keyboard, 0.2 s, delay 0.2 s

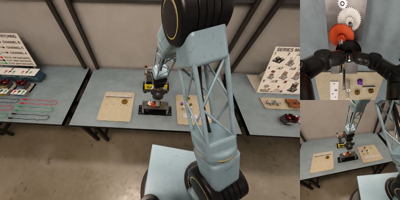R 59 798 539, 3 100 6, 5 -6 100, 11, tips 0 -19 158, 30 103 172, 0 15 160, -30 106 171. Base. Camera 1790, 0 82 57, 100 0 0

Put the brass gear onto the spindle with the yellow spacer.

> a37 r13 w10 z10 index 0 6 -5 ring 0 4 -3
